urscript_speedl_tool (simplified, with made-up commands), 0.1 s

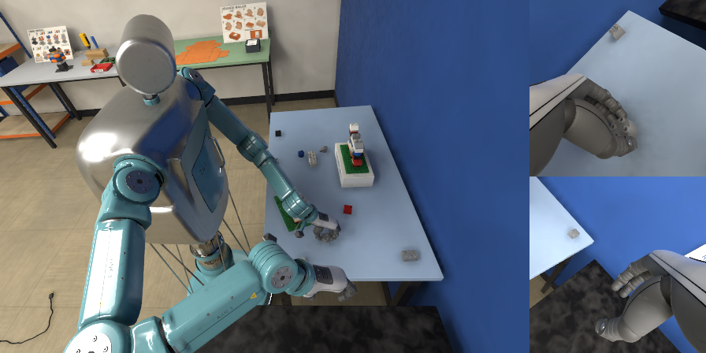R 66 636 250, 0 100 0, 100 0 9, 47, tips 15 16 124, 21 78 125, 4 78 125. L 127 906 565, 0 100 0, -100 0 -5, 28, tips 15 -25 125, 21 -67 126, 4 -68 125. Base. Camera 926, -8 70 71, 99 11 0

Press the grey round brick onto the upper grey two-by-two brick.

right: speedl(in_tool([0.000, 0.000, 0.000, 0.00, 0.00, 0.00]), a=5)
right: rq_move(129)
right: set_thumb([0.000, 0.000, 0.000])
right: set_index([0.000, 0.000, 0.000])
right: set_middle([0.000, 0.000, 0.000])
left: speedl(in_tool([0.000, 0.000, 0.000, 0.00, 0.00, 0.00]), a=5)
left: rq_move(226)
left: set_thumb([0.012, -0.091, -0.023])
left: set_index([-0.004, 0.030, -0.015])
left: set_middle([0.005, 0.036, -0.011])
set_base([0.000, 0.000, 0.00])
